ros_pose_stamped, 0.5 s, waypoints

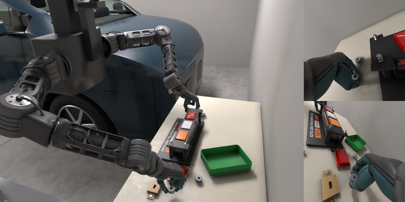R 594 -346 897, 1 0 -100, 73 68 1, 19, tips 14 29 124, 23 62 125, 6 64 125, -10 43 56. L 538 222 878, 0 0 -100, -87 -50 0, 19, tips 15 -28 124, 23 -62 126, 6 -62 125, -10 -43 56. Base. Camera 770 -866 1517, -36 82 -45, 93 37 -6
right_pose: {position: {x: 0.5944, y: -0.3462, z: 0.8971}, orientation: {x: 0.401, y: 0.916, z: 0.002, w: 0.005}}
right_gripper: {position: 0.0187}
right_thumb: {thumb_x: 0.0143, thumb_y: 0.0291, thumb_z: 0.1237}
right_index: {index_x: 0.0233, index_y: 0.0621, index_z: 0.1247}
right_middle: {middle_x: 0.0064, middle_y: 0.0635, middle_z: 0.1253}
right_ring: {ring_x: -0.0099, ring_y: 0.0431, ring_z: 0.0561}
left_pose: {position: {x: 0.5380, y: 0.2218, z: 0.8782}, orientation: {x: -0.865, y: 0.502, z: -0.001, w: 0.001}}
left_gripper: {position: 0.0188}
left_thumb: {thumb_x: 0.0152, thumb_y: -0.0279, thumb_z: 0.1244}
left_index: {index_x: 0.0234, index_y: -0.0616, index_z: 0.1257}
left_middle: {middle_x: 0.0057, middle_y: -0.0618, middle_z: 0.1251}
left_ring: {ring_x: -0.0099, ring_y: -0.0430, ring_z: 0.0558}
base: {forward: 0.0000, left: 0.0000, turn_left: 0.000}

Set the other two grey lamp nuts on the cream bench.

right_pose: {position: {x: 0.5951, y: -0.3491, z: 0.8766}, orientation: {x: 0.422, y: 0.906, z: -0.001, w: 0.008}}
right_gripper: {position: 0.0041}
right_thumb: {thumb_x: 0.0153, thumb_y: 0.0371, thumb_z: 0.1217}
right_index: {index_x: 0.0233, index_y: 0.0591, index_z: 0.1237}
right_middle: {middle_x: 0.0065, middle_y: 0.0575, middle_z: 0.1233}
right_ring: {ring_x: -0.0099, ring_y: 0.0432, ring_z: 0.0561}
left_pose: {position: {x: 0.5371, y: 0.2225, z: 0.8775}, orientation: {x: -0.865, y: 0.501, z: 0.001, w: 0.001}}
left_gripper: {position: 0.0037}
left_thumb: {thumb_x: 0.0153, thumb_y: -0.0419, thumb_z: 0.1204}
left_index: {index_x: 0.0219, index_y: -0.0525, index_z: 0.1228}
left_middle: {middle_x: 0.0055, middle_y: -0.0567, middle_z: 0.1225}
left_ring: {ring_x: -0.0099, ring_y: -0.0426, ring_z: 0.0558}
base: {forward: -0.0002, left: 0.0000, turn_left: 0.000}
